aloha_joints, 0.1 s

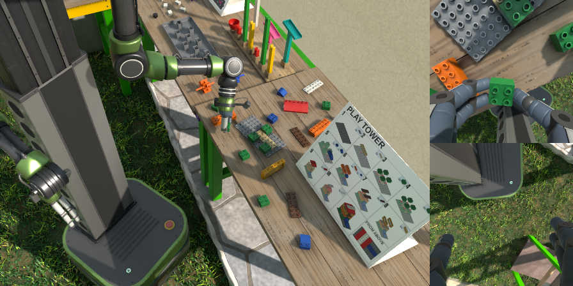R joints 1 -45 112 -1 -107 -1, 72 -222 846, 0 0 -100, 100 0 0, 126, tips 0 -75 146, 12 74 147, -12 74 147. L joints 54 -13 89 35 -96 61, 276 385 818, 0 0 -100, 47 -88 0, 25, tips 0 21 144, 12 -21 146, -12 -21 146. Torso joints 788. Base. Camera 823 -417 1942, -37 50 -79, 80 60 0
[0.949, -0.222, 1.561, 0.618, -1.670, 1.071, 0.20, 0.000, 0.021, 0.144, 0.012, -0.021, 0.146, -0.012, -0.021, 0.146, 0.024, -0.782, 1.951, -0.015, -1.869, -0.024, 1.00, 0.000, -0.075, 0.146, 0.012, 0.074, 0.147, -0.012, 0.074, 0.147, 0.788, 0.000, 0.000, 0.000]

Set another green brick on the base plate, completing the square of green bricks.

[0.895, -0.179, 1.595, 0.665, -1.600, 1.290, 0.08, 0.000, -0.006, 0.131, 0.012, 0.001, 0.137, -0.012, 0.003, 0.137, 0.020, -0.781, 1.951, -0.013, -1.869, -0.020, 1.00, 0.000, -0.075, 0.146, 0.012, 0.074, 0.147, -0.012, 0.074, 0.147, 0.788, 0.000, 0.000, 0.000]
